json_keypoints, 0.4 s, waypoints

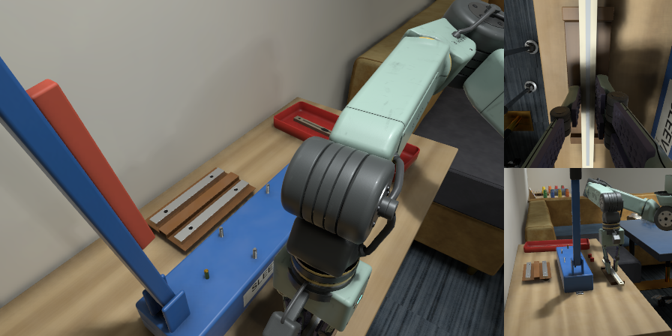R 495 239 36, 0 0 -100, 98 18 0, 15. Base. Camera 394 417 461, 58 -51 -63, -67 -74 -2
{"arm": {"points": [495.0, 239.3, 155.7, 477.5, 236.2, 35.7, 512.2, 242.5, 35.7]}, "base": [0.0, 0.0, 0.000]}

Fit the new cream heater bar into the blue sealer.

{"arm": {"points": [501.8, 234.0, 221.8, 487.7, 231.6, 101.8, 515.6, 236.7, 101.7]}}
